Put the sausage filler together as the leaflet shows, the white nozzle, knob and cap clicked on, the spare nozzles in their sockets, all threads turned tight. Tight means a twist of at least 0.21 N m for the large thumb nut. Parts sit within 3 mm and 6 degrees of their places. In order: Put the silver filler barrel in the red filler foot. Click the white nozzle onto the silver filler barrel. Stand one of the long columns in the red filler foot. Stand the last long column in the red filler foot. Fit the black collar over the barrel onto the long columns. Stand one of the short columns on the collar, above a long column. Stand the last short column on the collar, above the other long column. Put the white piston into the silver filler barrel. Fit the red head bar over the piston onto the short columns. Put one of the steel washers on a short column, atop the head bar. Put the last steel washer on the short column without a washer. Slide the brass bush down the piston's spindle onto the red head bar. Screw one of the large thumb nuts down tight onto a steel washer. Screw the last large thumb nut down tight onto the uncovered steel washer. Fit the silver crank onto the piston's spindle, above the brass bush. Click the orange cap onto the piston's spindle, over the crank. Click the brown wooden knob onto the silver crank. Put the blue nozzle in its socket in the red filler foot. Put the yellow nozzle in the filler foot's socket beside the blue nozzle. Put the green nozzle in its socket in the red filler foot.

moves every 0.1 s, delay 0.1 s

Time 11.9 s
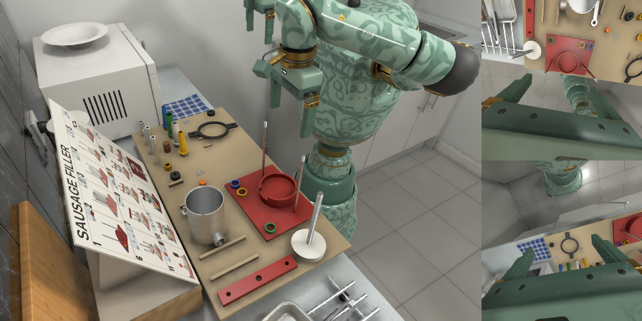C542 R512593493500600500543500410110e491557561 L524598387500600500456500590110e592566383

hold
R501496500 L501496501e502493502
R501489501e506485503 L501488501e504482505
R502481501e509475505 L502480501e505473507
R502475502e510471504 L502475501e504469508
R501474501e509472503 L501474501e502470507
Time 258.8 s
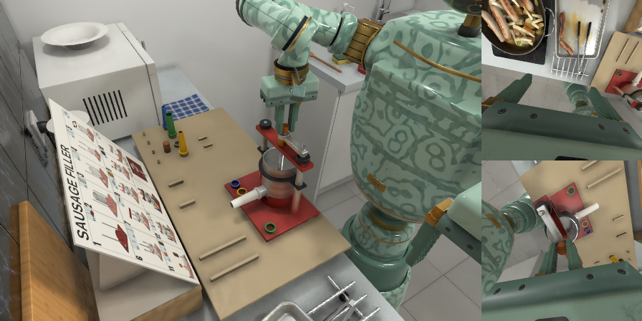C542 R524610394500600499404500473018e506562465 L557584284500600500450500587110e626547288

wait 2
R500501500
R500502500
R500504500
hold
R500504501
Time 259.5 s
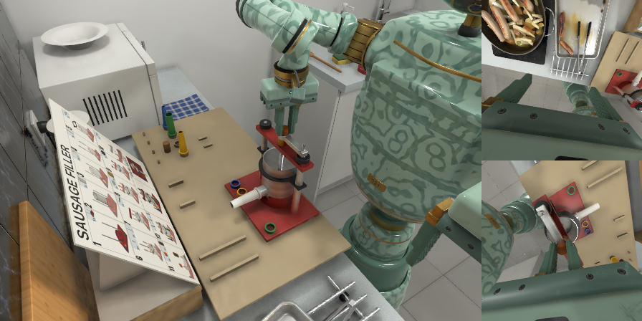C542 R524611394500600499404500473018e506562465 L557584284500600500450500587110e626547288

R500504501
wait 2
R500501500
R500499500
R500497501
hold
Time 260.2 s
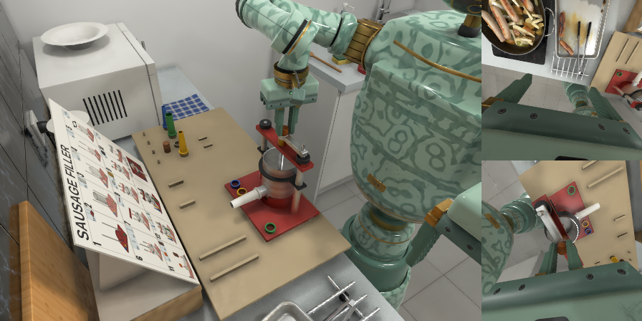C542 R524611394500600499404500473018e506562465 L557584284500600500450500587110e626547288

R501497500
hold
hold
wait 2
R501500500
R501501500500500500516
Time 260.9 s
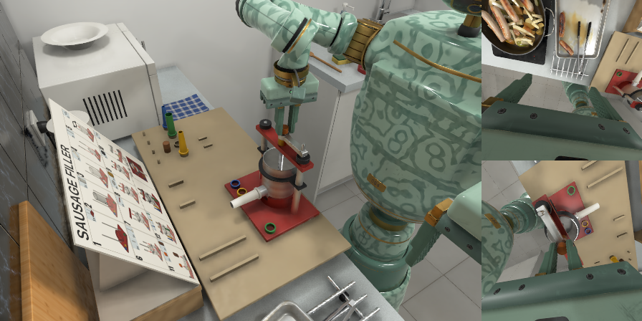C542 R524611394500600499404500473018e506562465 L557584284500600500450500587110e626547288

hold
R500500501
hold
hold
hold
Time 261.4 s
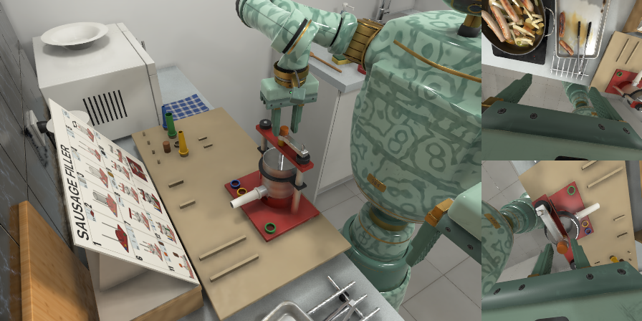C542 R524611394500600499404500473034e506562465 L557584284500600500450500587110e626547288

R500489500
R499479501
R494480505
R486488510499501500500
R473499518498503500500
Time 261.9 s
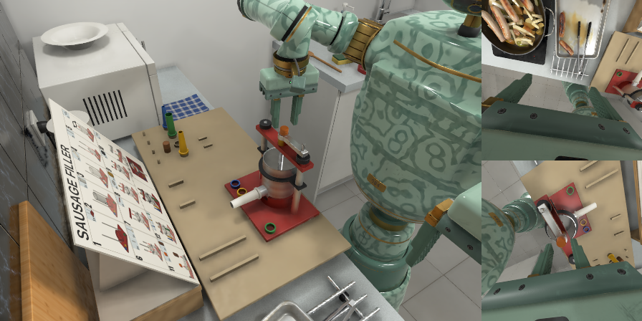C542 R522604395500600499404500473034e507559468 L557584284500600500450500587110e626547288

R461508525498504500500
R453511531497504500500
R449511533497504500500
R447509534497505501500
R447507535497505501500
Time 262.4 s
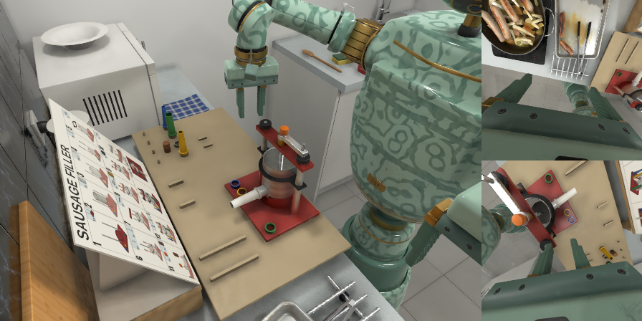C542 R498608410501600494402499480034e510565486 L557584284500600500450500587110e626547288

R447504535497505500500
R446503535497505500500
R447508534497505501500
R448515533497505501500
R451524531497505500500
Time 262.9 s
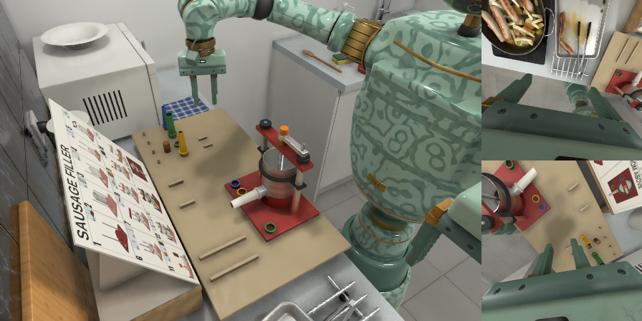C542 R469612428500599488401499490034e512569494 L557584284500600500450500587110e626547288

R453531530497505500500
R456537528497504500500
R459541525497504501500
R464547520497504501500
R469552515498504501500
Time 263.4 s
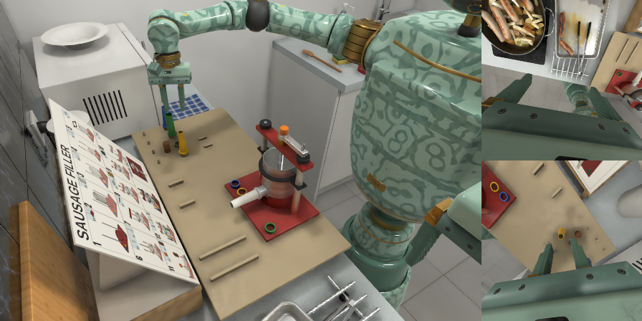C542 R445631443500598482400500498034e508579489 L557584284500600500450500587110e626547288

R478551507498503501500
R486547500499502501500
R493535496
R498523495
R500512497
